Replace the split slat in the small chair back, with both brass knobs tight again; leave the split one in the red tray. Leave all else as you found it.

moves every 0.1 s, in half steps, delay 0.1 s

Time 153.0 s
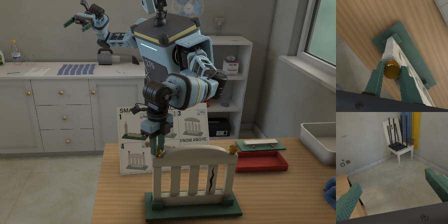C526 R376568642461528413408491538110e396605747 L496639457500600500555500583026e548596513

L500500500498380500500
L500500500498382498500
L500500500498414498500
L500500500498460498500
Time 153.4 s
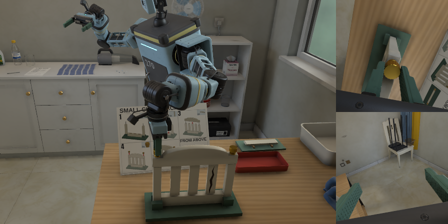C526 R376568642461528413408491538110e396605747 L496639457500600501470499595026e548596513

hold
hold
L500500500500500500511
hold
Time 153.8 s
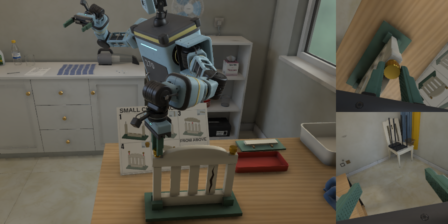C526 R376568642461528413408491538110e396605747 L496639457500600500453500588026e548596513

hold
hold
L500500500500510500500
L500500500500552500500
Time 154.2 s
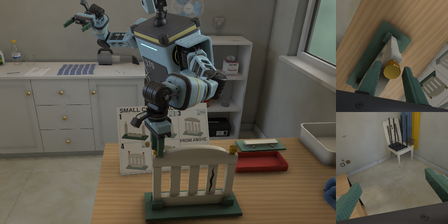C526 R376568642461528413408491538110e396605747 L496639457500600501453499588037e548596513

L500500500500594500500
L500500500500614500500
L500500500502616500500e502492502
L500500500502616500500
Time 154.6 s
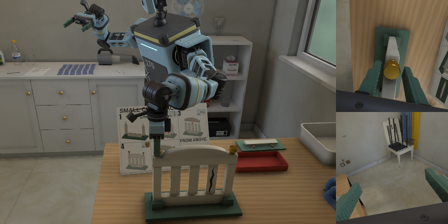C526 R376568642461528413408491538110e396605747 L496639457500600500510500599037e548597513

L500498500502616502500
L500500500502616500500
L500500500502616500500
L500500500502616500500
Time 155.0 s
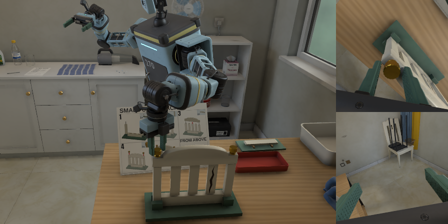C526 R376568642461528413408491538110e396605747 L496639457500600500583500556037e548596513

L500500500502616502500
L500500500502616502500e502490500
L500500500500616500500
L500500500500616500500
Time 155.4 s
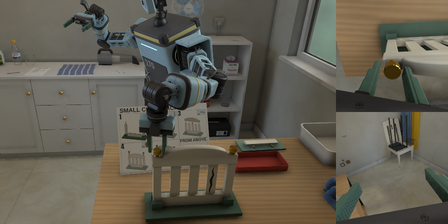C526 R376568642461528413408491538110e396605747 L496639457500600500596500473037e548595513

L500502500502616500500
L500500500502616500500
L500500500502616500500
L500500500502616502500
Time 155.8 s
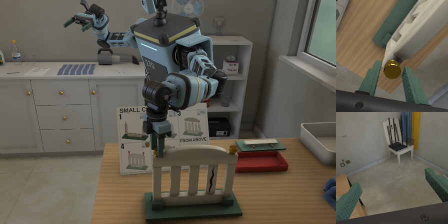C526 R376568642461528413408491538110e396605747 L496639457500600500541500409037e548595513

L500500500502616502500
L500500500500616500500e502494500
L500500500500616500500
L500500500500616500500
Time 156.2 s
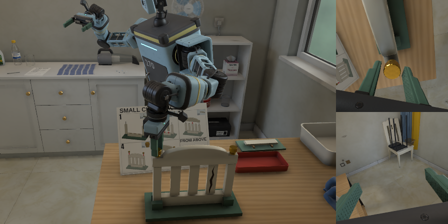C526 R376568642461528413408491538110e396605747 L496639457500600500457500410037e548595513

L500500500502616500500
L500500500502614500500
L500500500502616502500
L500500500502616502500e502496502
